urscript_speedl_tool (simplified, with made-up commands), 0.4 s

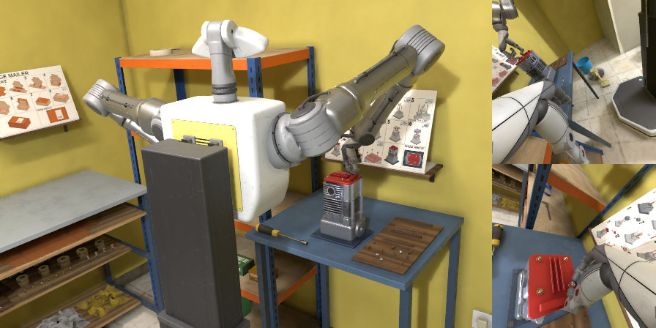R 334 578 1575, 7 99 -11, -15 12 98, 6, tips 17 35 123, 19 66 124, 7 47 80, -11 43 71. L -191 700 1604, 0 100 0, -93 0 36, 74, tips 9 10 133, 16 -112 134, 6 -47 81, -11 -43 72. Base. Camera 817, -2 31 95, 100 8 0

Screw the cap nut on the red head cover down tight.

right: speedl(in_tool([0.002, 0.010, -0.004, -0.03, -0.01, -1.56]), a=5)
right: rq_move(240)
right: set_thumb([0.000, 0.000, 0.000])
right: set_index([0.000, 0.000, 0.000])
right: set_middle([0.000, 0.000, 0.000])
right: set_ring([0.000, 0.000, 0.000])
left: speedl(in_tool([0.000, 0.003, 0.001, 0.00, 0.00, 0.00]), a=5)
left: rq_move(73)
left: set_thumb([0.000, 0.000, 0.000])
left: set_index([0.000, 0.000, 0.000])
left: set_middle([0.000, 0.000, 0.000])
left: set_ring([0.000, 0.000, 0.000])
set_base([0.000, 0.000, 0.000])
